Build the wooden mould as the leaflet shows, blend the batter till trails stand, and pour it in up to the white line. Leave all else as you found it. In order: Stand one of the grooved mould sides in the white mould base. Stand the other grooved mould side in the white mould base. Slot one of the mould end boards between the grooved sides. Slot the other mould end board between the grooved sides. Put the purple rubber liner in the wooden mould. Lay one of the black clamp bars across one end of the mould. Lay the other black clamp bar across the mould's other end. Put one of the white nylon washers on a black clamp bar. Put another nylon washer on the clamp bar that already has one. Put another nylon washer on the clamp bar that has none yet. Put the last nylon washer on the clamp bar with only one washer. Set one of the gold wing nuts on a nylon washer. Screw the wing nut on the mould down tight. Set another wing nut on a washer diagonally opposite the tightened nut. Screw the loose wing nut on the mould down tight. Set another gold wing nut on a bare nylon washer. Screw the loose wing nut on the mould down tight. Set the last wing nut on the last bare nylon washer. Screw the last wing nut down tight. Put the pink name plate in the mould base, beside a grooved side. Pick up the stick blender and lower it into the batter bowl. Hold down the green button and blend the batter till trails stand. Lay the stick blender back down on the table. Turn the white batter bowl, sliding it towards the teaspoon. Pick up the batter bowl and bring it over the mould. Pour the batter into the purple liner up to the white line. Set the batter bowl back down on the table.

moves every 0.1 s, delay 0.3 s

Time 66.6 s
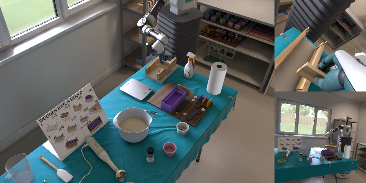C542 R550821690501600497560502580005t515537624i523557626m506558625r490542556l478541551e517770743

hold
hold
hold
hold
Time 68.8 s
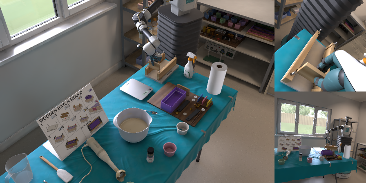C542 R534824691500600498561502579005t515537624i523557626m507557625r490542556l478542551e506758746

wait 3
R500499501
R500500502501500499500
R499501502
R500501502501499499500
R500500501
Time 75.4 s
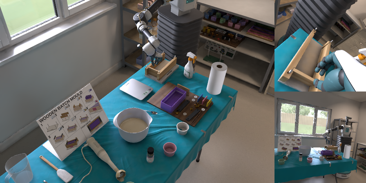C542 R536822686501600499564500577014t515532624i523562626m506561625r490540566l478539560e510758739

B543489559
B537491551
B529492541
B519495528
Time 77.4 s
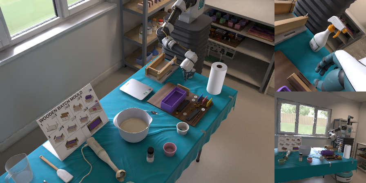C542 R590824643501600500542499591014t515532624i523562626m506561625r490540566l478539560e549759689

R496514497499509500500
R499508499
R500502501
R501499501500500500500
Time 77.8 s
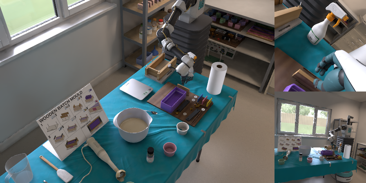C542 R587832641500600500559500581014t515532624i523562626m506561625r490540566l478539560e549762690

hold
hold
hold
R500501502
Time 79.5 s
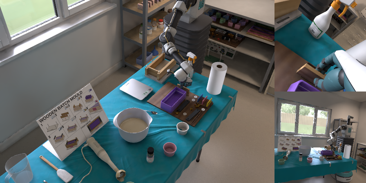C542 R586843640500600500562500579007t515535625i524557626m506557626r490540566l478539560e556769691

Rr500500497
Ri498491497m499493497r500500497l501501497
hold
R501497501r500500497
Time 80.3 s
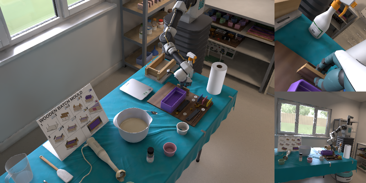C542 R586843639500600500562500579005t515536624i524557626m506557625r491540561l479540555e556769691

R506463511500490500500
R508460514500487500500r500501499l500501499
R508460515500485500500
R507467513500487500500
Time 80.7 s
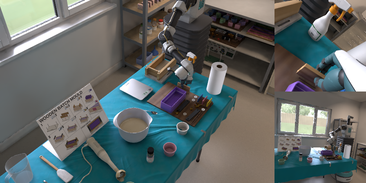C542 R587837640500600500559500581005t515536624i524556626m506557625r490541557l479540552e552765690

R505476509501491500500r500501499l500501499
R503486506501495500500
hold
hold
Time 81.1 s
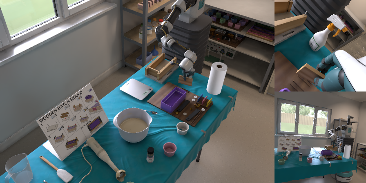C542 R589823645500600499543501590005t515536624i524556626m506557625r490542557l478541551e545754689

hold
B499502497
B497510487
B494521472
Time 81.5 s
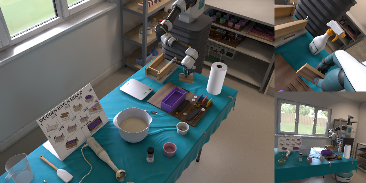C542 R590820646500600500539500592005t515536624i524556626m506557625r490542556l478542551e545752688

B491532456
B489541445
B488548435
B487553429
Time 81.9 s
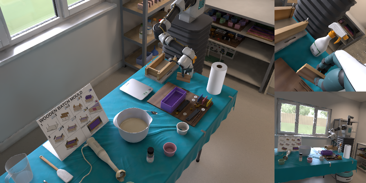C542 R585821652500600501544499590005t515536624i524556626m506557625r490542556l478542551e543752695

B486556424
B486555425
B487553426
B488548434
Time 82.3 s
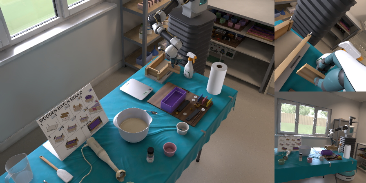C542 R569820681500600500560500580005t515536624i524556626m506557625r490542556l478542551e536752727

B489542443
B491533456
B494522469
B497511484
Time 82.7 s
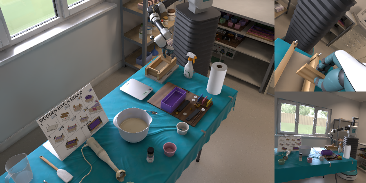C542 R558819713500600500575500566005t515536624i524556626m506557625r490542556l478542551e535752766

hold
Rt501514496m500494498r499501500
hold
hold
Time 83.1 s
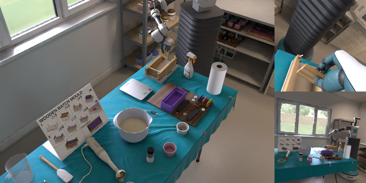C542 R556819725500600500580500560005t515536624i524556626m506557625r490542556l478542551e538753783

hold
hold
hold
hold
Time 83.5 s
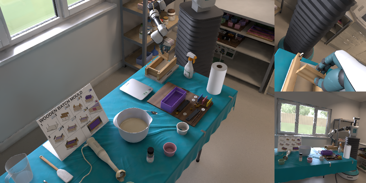C542 R555820724500600500580500560005t514536625i524556626m506557626r489543556l478542551e538752783

hold
hold
R505498505500497500500
R509499509500494500500
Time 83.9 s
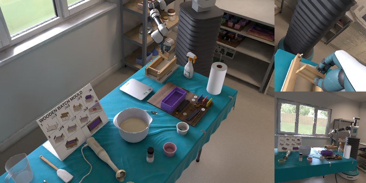C542 R556820725500600500580500560005t514536625i524556626m506557626r489543556l478542551e538752783

R516500517499488501500
R521501522499484501500
R523502524499483500500
R520504521499486500500
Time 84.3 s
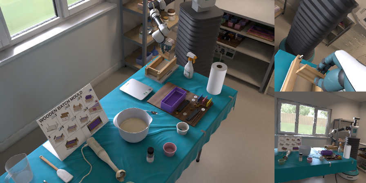C542 R557820726500600500577500564005t514536625i524556626m506557626r489543556l478542551e537752784

R513504514499491500500
R507503507500495500500
R503501502
hold
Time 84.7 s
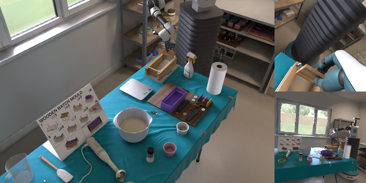C542 R565822735499600498562502578005t514536625i524556626m506557626r489543556l478542551e535748786

hold
hold
R500499501500501500500
R500500501500501499500
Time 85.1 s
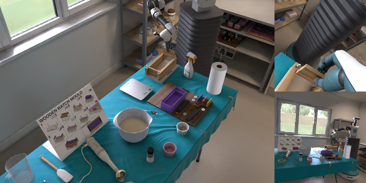C542 R566823735500600499560501580005t514536625i524556626m506557626r489543556l478542551e535749786

R499500501499502498500
R500500500499503498500
R500500500499503499500
R501500500500502499500
hold
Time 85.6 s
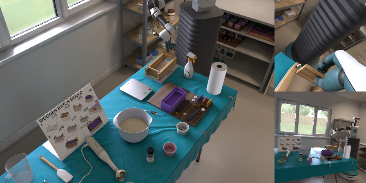C542 R566823736501600498561501579005t514536625i524556626m506557626r489543556l478542551e535748786

Rt502514495m500493497
hold
hold
R500499501
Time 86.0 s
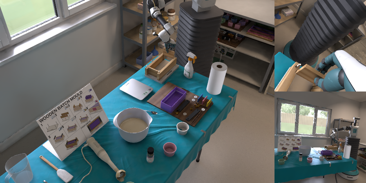C542 R566824735502600498563500577005t514536625i524556626m506557626r489543556l478542551e534747786

hold
R501501501
R501501501
R501501501
R501500501
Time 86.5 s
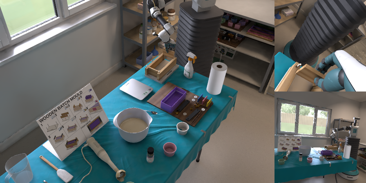C542 R566824735502600498563500577005t514536624i524556626m507557626r489543556l478542551e534747786

hold
hold
hold
R501501500
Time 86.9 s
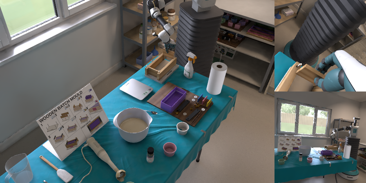C542 R566825736502600498563500577005t514536624i524556626m507557626r489543556l478542551e535749787

R501504500
R501510501t503514495m499492496
R501515501
R501519501
R502520500
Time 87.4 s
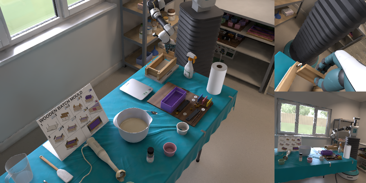C542 R566826736502600498563500577005t514536624i524556626m507557626r489543556l478542551e535751787

R501519500500500500500
R501519500
R501516500
R502512500
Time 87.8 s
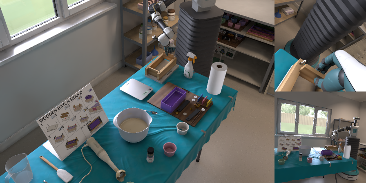C542 R566833736503600498563500577005t515536624i524556626m506557625r489543556l478542551e539761789

R501506500
R500502501
hold
R501499501
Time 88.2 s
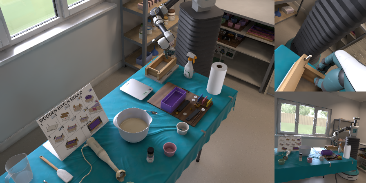C542 R566840735503600498563500577005t515536624i524556626m506557625r489543556l478542551e544769790

hold
hold
R501498500t501507498i499496499m500497499
Rt500501500i500500501m500499500
R501497500t500498500i500502500m500502500
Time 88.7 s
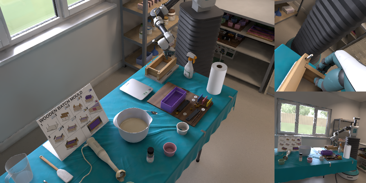C542 R566841735503600498563500577005t515536624i524556626m506557625r489543556l478542551e544770790

Rt500496500i500504500m500504500
R501496501t500493499i500509499m500507499r500499502l500499501
R501496501t500495500i500507500m500506500r500500504l501498505
Ri500504499r500499504l500499504
Rm500501500r500498506l501498504
R501498500t500501500l501499504
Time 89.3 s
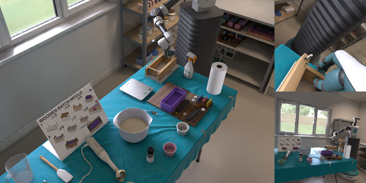C542 R566841735503600498563500577014t515532624i524561626m507561625r489543556l478542551e544769790

Rr500499504l501499504
hold
Rr500500502
R501497501l500500501
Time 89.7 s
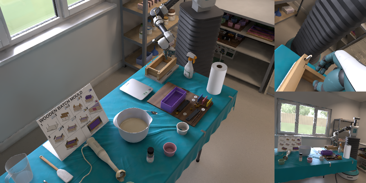C542 R566840735503600498563500577021t515529625i524565625m506564625r490541563l479539556e544769790

R500492501
R500485500500501500500t500494500i500506500m500506500
R501476495500504500500t500482500i500518500m500518500
R503470489500507500500t500471500i500529500m500525501
R504469480499512500500t501468499i500531500m500534500
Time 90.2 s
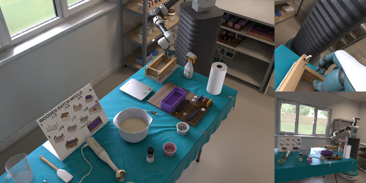C542 R566839736503600498563500577020t515530624i524565625m506564625r490540566l478539559e543768790

R505473472499516500500m500525500
R505479467499519500500t500486498
R506486465499521500500t500493499i500505499
R506494465499521501500
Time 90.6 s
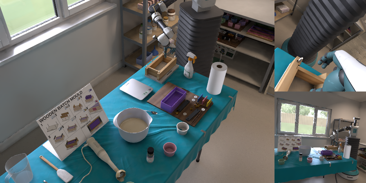C542 R566830732502600497570500572074t515503625i524593626m507591626r490540566l478539559e539759787

R506500465499521501500
R506503465499521501500
R506504465498521501500
R506505465498521501500
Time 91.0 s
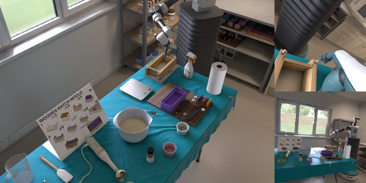C542 R568824718501600496586501550096t515488623i524605624m507605626r490540566l478539559e543762782

R506506465498521501500
R506505466499521502500
R506505466499521502500
R506505465499521502500
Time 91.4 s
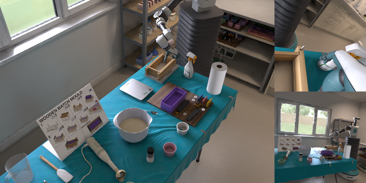C542 R570826704499600495597502524096t515488623i524606624m507605626r490540566l478539559e551769776

R506505465499520502500
R505504467499520502500
R505504469499518501500
R504503477499514501500
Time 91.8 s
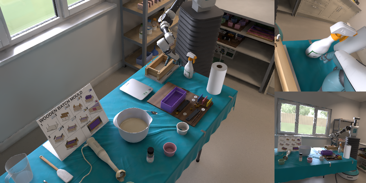C542 R572829690496600495600504496096t515488623i524606624m507605626r490540566l478539559e561773768

R503501485499509501500
R501499494499505501500
hold
hold
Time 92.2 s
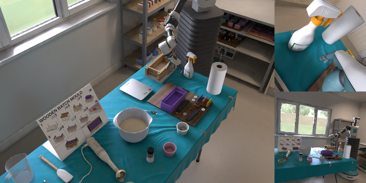C542 R573831678493600497596505472096t515488623i524606624m507605626r490540566l478539559e571773760

hold
hold
hold
B504499500
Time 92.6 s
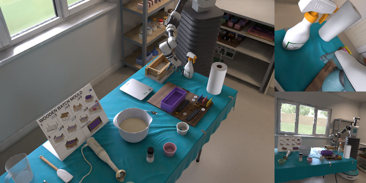C542 R573832676493600496594506468096t515488623i524606624m507605626r490540566l478539559e572773759

B511496500
B519494500
B526491500
B533489500
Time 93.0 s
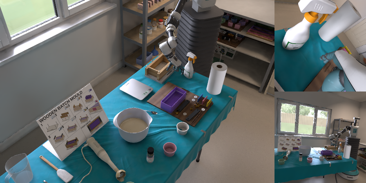C542 R573831675493600496595506468096t515488623i524606624m507605626r490540566l478539559e572773759

B539487501
B543486501
B546485500
B548484500
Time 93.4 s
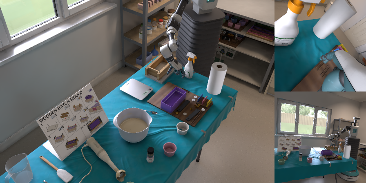C542 R574831663493600496595506468096t515488623i524606624m507605626r490540566l478539559e572773748

B549484500
B547484501
B545485501
B542486501
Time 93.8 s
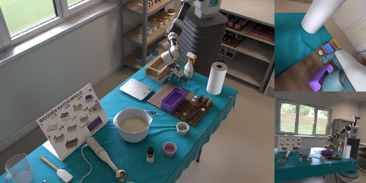C542 R575832642493600496595506468096t515488623i524606624m507605626r490540566l478539559e573773728

B538487500
B531489500
B524492500
B517495500
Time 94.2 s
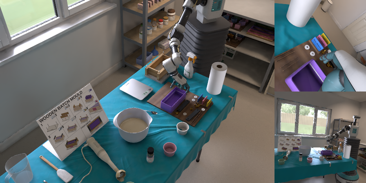C542 R576832622493600496595506468096t515488623i524606624m507605626r490540566l478539559e574773708

B510497500
hold
hold
hold
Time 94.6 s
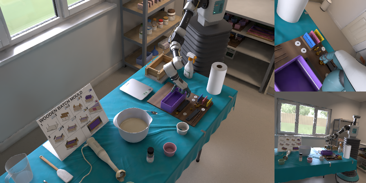C542 R576832612493600496595506468096t515488623i524606624m507605626r490540566l478539559e574773697

hold
hold
R498499501500503500500
R494500502500506499500
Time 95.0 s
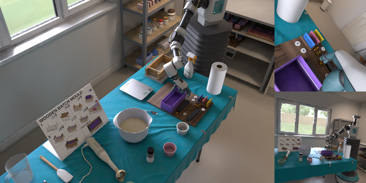C542 R576831612492600496595506468096t515488623i524606624m507605626r490540566l478539559e574773696

R488501503501511497500
R483502503501515496500
R480503503502518496500
R481503503501518496500
